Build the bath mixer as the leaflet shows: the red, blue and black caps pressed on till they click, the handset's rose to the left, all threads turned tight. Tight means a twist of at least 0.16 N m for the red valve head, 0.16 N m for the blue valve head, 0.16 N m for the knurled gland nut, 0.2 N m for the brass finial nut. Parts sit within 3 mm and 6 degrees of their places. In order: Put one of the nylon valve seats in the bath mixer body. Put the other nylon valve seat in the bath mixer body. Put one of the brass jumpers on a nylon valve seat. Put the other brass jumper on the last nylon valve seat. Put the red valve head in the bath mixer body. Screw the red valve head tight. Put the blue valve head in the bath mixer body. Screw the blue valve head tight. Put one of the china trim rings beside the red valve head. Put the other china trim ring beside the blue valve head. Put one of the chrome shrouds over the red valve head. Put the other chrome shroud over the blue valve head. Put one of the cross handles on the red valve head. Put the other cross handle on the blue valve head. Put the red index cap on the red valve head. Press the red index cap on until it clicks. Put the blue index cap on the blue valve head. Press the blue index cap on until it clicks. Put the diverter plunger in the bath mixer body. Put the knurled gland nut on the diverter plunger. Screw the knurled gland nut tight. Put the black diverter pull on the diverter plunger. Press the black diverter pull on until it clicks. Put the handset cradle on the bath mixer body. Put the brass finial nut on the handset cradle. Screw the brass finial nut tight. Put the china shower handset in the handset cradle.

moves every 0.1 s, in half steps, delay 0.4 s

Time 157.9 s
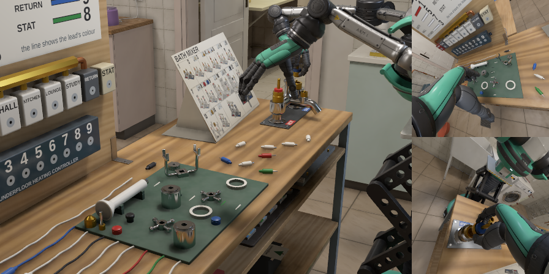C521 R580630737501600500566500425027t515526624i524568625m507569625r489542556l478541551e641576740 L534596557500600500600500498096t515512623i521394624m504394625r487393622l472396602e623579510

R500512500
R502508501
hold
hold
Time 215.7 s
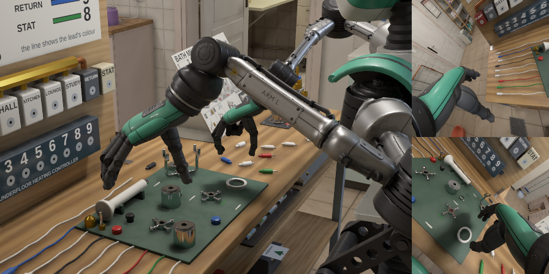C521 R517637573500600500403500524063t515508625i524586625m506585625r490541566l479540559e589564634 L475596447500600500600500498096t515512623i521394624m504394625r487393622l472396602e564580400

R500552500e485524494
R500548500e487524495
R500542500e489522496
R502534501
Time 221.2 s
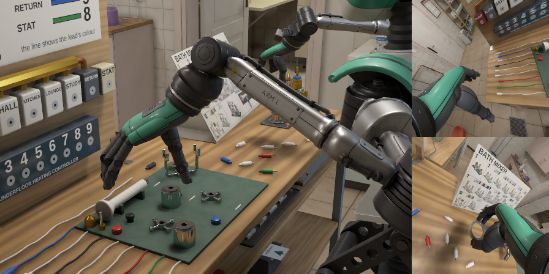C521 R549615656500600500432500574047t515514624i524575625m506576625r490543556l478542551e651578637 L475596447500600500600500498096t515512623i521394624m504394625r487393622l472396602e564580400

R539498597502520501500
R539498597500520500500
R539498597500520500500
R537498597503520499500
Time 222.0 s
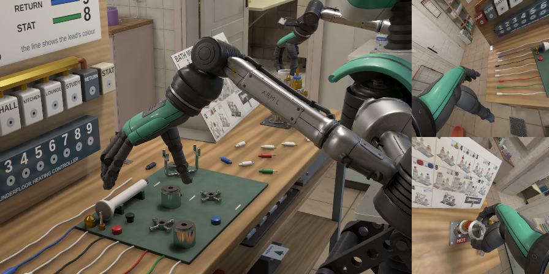C521 R566615696500600499455501589047t515514624i524575625m506576625r490543556l478542551e651578637 L475596447500600500600500498096t515512623i521394624m504394625r487393622l472396602e564580400

R537498597502520501500e452476513 Le499498502
R532516586503518499500
R527526573504516500500
R515536545
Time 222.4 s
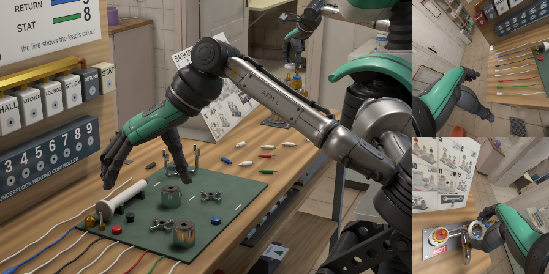C521 R575615720500600499471501596047t515514624i524575625m506576625r490543556l478542551e644574640 L475596447500600500600500498096t515512623i521394624m504394625r487393622l472396602e564579400

R506536517502504501500
R501522503
hold
R498500499
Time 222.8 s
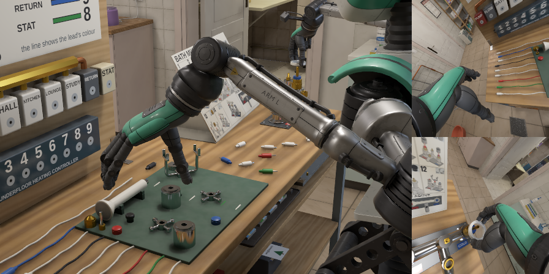C521 R581620736500600499481501598047t515514624i524575625m506576625r490543556l478542551e634573642 L475596448500600500600500498096t515512623i521394624m504394625r487393622l472396602e564579400

hold
hold
hold
R497510503
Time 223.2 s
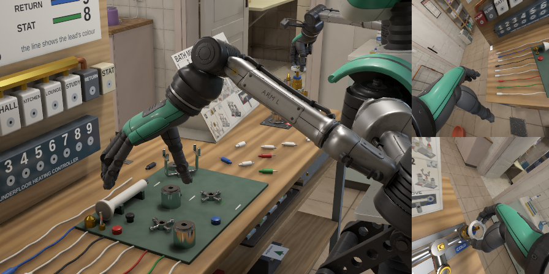C521 R581623736500600500482500598047t515514624i524575625m506576625r490543556l478542551e634573642 L475596447500600500600500498096t515512623i521394624m504394625r487393622l472396602e564579400

R496520505500498500500
R496522505
R497520503
R497516501
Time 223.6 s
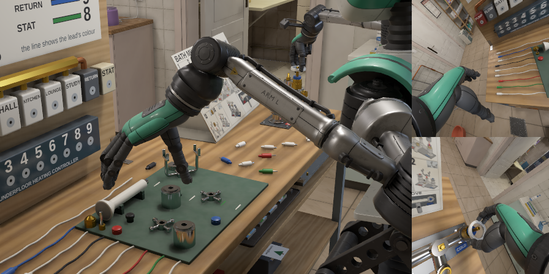C521 R581624736500600500482500598047t515514624i524575625m506576625r490543556l478542551e633574642 L475596447500600500600500498096t515512623i521394624m504394625r487393622l472396602e564579400

R500514500
R500518500
R500520500t501512499i499495499m500492498
R500526500
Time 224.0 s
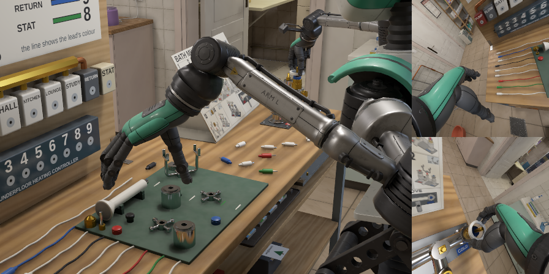C521 R580629737500600500481500598047t515514624i524575625m506576625r490543556l478542551e632575643 L475596447500600500600500498096t515512623i521394624m504394625r487393622l472396602e564579400

R501530498
R500530500
R500526500
R500522500
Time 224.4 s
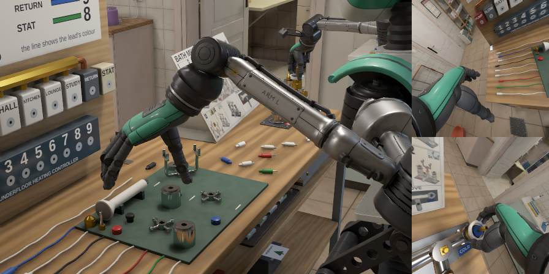C521 R580633737500600500481500598047t515513624i524575625m506575625r490543556l478542551e631576643 L475596447500600500600500498096t515512623i521394624m504394625r487393622l472396602e564579400

R498516499
hold
hold
hold
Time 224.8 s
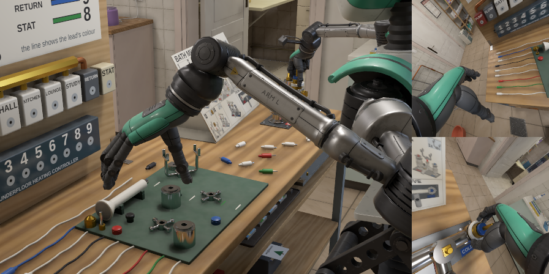C521 R580639737500600500481500598047t515513624i524575625m506575625r490543556l478542551e631578643 L475596447500600500600500498096t515512623i521394624m504394625r487393622l472396602e564579400

R500500500t501507500i500498500m500496500
Rt501500500i500499500m500499500
Rt500499500i500501500m500501500
Rt500499500i500502500m500502500
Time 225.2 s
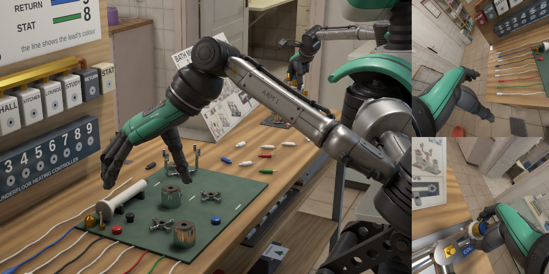C521 R580640737500600500481500598047t515513624i524575625m506575625r490543556l478542551e630578643 L475596447500600500600500498096t515512623i521394624m504394625r487393622l472396602e564579400

Rt500498500i500503500m500502500
Rt500497500i500503500m500503500
Rt500495500i500508500m500508500r500500503l500499503
Rt500497500r500499504
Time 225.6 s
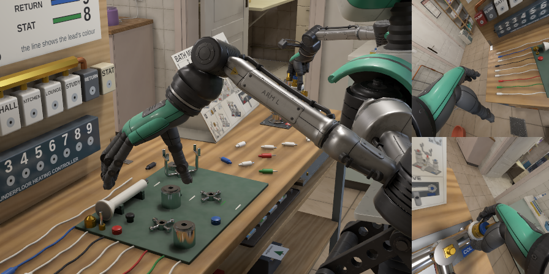C521 R580640737500600500481500598050t515511625i524576625m506577625r490543556l478542551e630578643 L475596447500600500600500498096t515512623i521394624m504394625r487393622l472396602e564579400

Rt500499500i500505500r500497504l501498506
Ri500502500r500498505l500499503
R501492498r500499505l500500503
R501480498r500501503l500500502
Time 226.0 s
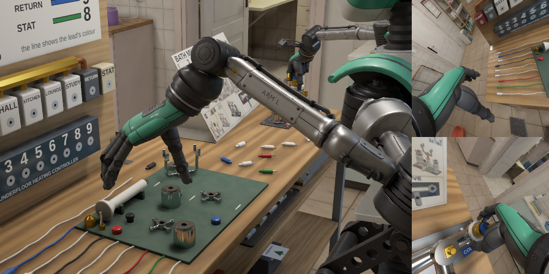C521 R580640737500600500481500598060t515508625i524582625m506583625r490542558l478541552e630578643 L475596447500600500600500498096t515512623i521394624m504394625r487393622l472396602e564579400

R500458500r500500502e504484500
R500436500r500500502e504478500
R497418497500498500500l501500501e507476499
R497408490
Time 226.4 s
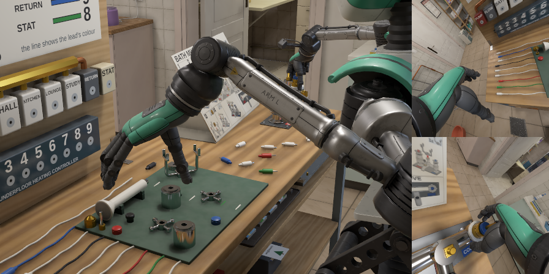C521 R580638737500600500481500598063t514507625i524585625m506585625r490540564l478540557e631578643 L475596447500600500600500498096t515512623i521394624m504394625r487393622l472396602e564579400

R487420467500492500500
R475452434498484499500l500499501
R465480409499478497500
R459494398500476500500
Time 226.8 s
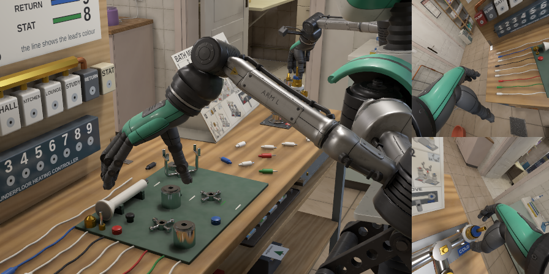C521 R579622736500600500480500598063t514507625i524585625m506585625r490540566l479540559e633573642 L475596447500600500600500498096t515512623i521394624m504394625r487393622l472396602e564579400

R458500395498476499500
R458502395498474499500
R458502395498474499500
R458502395497474501500
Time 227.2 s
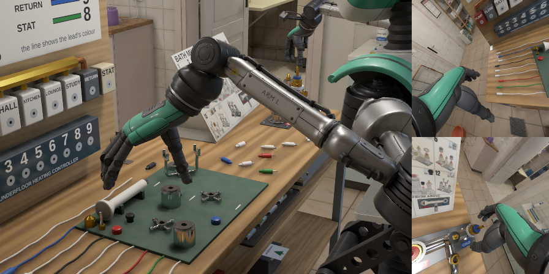C521 R574615722500600501469499595063t514507625i524585625m506585625r490540566l479539560e645575640 L475596447500600500600500498096t515512623i521394624m504394625r487393622l472396602e564579400

R456502394496474500500
R456502394496474499500
R458504395498476499500
R458504395497476501500
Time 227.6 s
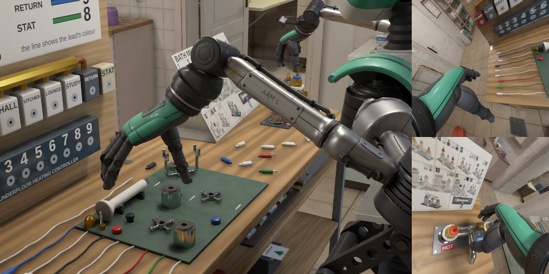C521 R564615696500600501450499586063t514507625i524585625m506585625r490540566l478539560e652578637 L475596447500600500600500498096t515512623i521394624m504394625r487393622l472396602e564579400

R458502395497474501500
R456500394498474499500
R458502395498474499500
R457502397498474499500
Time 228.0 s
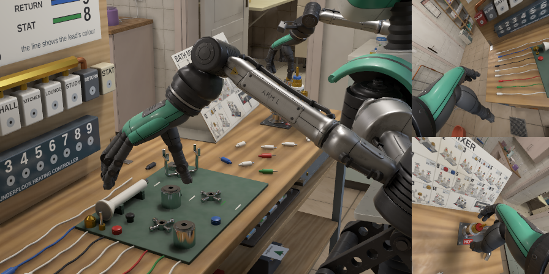C521 R556615677500600501437499577063t514507625i524585625m506585625r490540566l478539560e653579636 L475596447500600500600500498096t515512623i521394624m504394625r487393622l472396602e564579400

R457500397498476499500
R458502395497476501500e465476512 Le502500501
R460500396497474501500e462472509
R459498398500474500500e452468511
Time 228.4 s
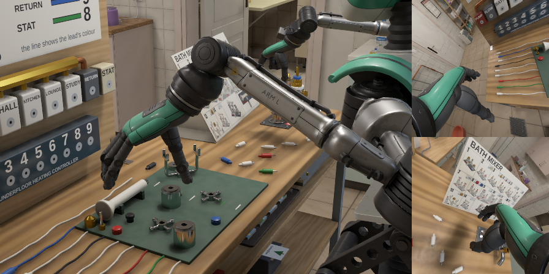C521 R547615654500600501423500564063t514507625i524585625m506585625r490540566l478539560e649577638 L475596447500600500600500498096t515512623i521394624m504394625r487393622l472396602e564579400

R459502398498476499500e442466509
R457500397497476501500
R457500397499476502500
R457498397500476500500
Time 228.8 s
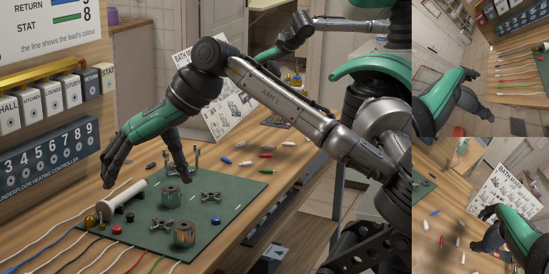C521 R537616629501600501411500546063t514507625i524585625m506585625r490540566l478539560e640572641 L475596447500600500600500498096t515512623i521394624m504394625r487393622l472396602e564579400

R460498396498474499500
R460500396497474501500e418468489
R460500396499476502500e416468484
R459500398499476502500e411472475
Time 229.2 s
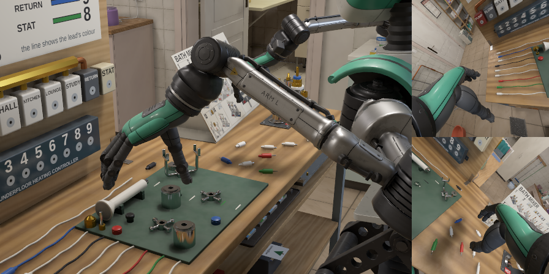C521 R528616609500600501405500532063t514507625i524585625m506585625r490540566l478539560e625564642 L475596447500600500600500498096t515512623i521394624m504394625r487393622l472396602e564580400

R457500397498476499500e410478471
R457500397498476499500e413480465
R459500398499474502500e417488460
R459498398499474502500e419492455
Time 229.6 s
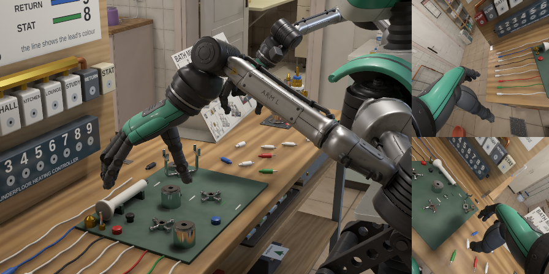C521 R518616584500600501401500511063t514507625i524585625m506585625r490540566l478539560e606557638 L475596447500600500600500498096t515512623i521394624m504394625r487393622l472396602e564580400

R460498396499476502500e418494446
R459498398499476502500e423498444
R459498398499476502500e431500442
R459500398497476501500e433502435
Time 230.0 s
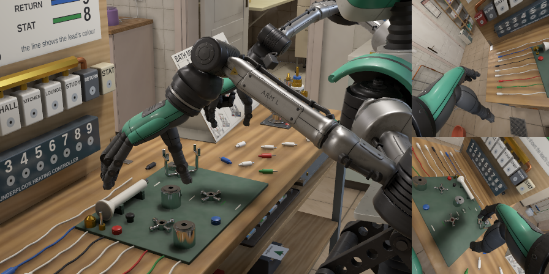C521 R509616561501600500400501492063t514507625i524585625m506585625r490540566l478539560e587554629 L475596447500600500600500498096t515512623i521394624m504394625r487393622l472396602e564580400

R456500399499476502500
R456500399499474502500
R460506400499476502500
R461516405499478502500
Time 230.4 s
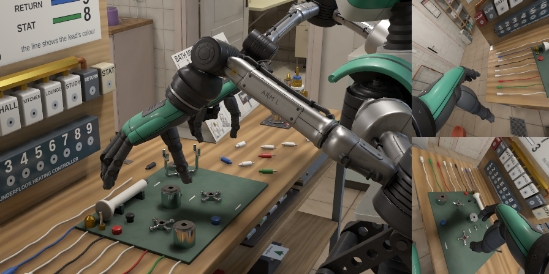C521 R502616542501600501403501477063t514507625i524585625m506585625r490540566l478539560e570553615 L475596447500600500600500498096t515512623i521394624m504394625r487393622l472396602e564580400

R465532415499480502500e455552435
R470552430499482502500e463584453
R478568452499488502500e471600465
R485580473499492502500e485600479
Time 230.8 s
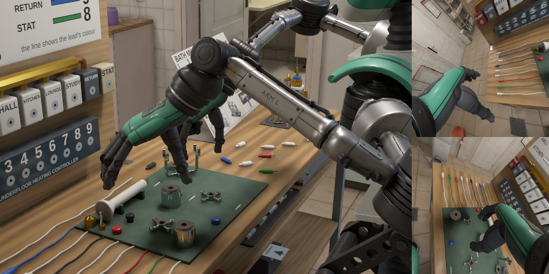C521 R493617519501600501409501459063t514507625i524585625m506585625r490540566l478539560e558558599 L475596447500600500600500498096t515512623i521394624m504394625r487393622l472396602e564580400

R490574487e496586490
R497560497e501568496
R499540502499500502500e504546501
Re503522503
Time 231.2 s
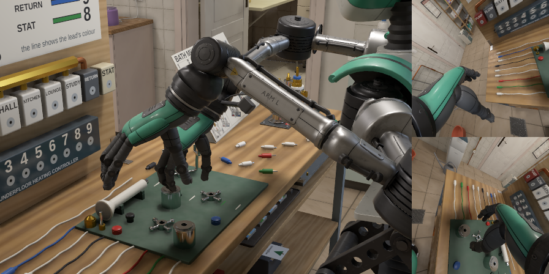C521 R487631505501600501414501448063t514507625i524585625m506585625r490540566l478539560e551578590 L475596447500600500600500498096t515512623i521394624m504394625r487393622l472396602e564580400

hold
hold
hold
hold
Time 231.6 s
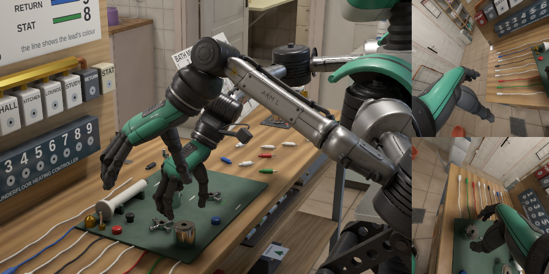C521 R486640504500600500415500448063t514507625i524585625m506585625r490540566l478539560e552588589 L475596447500600500600500498096t515512623i521394624m504394625r487393622l472396602e564580400

R497514501500510500500i500499500
R496528500500518500500t501508500i500496500m500496500r500500499l500500499e503524493
R498542499500514500500t501502500i500498500m500498500r500500499l501500500e504542489
R498546499499506502500t501505500i500497500m500497500e506540491
R500542500t500499500i500501500m501500500r500500501e506532496
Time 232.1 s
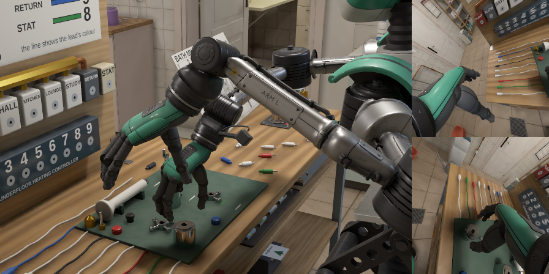C521 R486641505500600500413500450063t514507625i524585625m506585625r490540566l478539560e552588589 L475596447500600500600500498096t515512623i521394624m504394625r487393622l472396602e564580400

R500528500i500501500e506526496
R500514500500500500500m500501500
hold
R502500501
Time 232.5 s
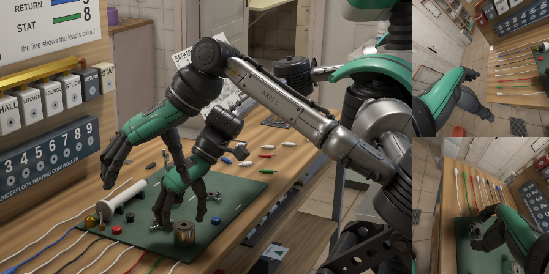C521 R485650505500600500410500456055t515512625i524582625m506583625r490540566l479539559e553596587 L475596447500600500600500498096t515512623i521394624m504394625r487393622l472396602e564580400

hold
R500500500t500502500i500497500m500497500
Rt500508500i500491500m500491500
Rt500512500i500488500m500488500
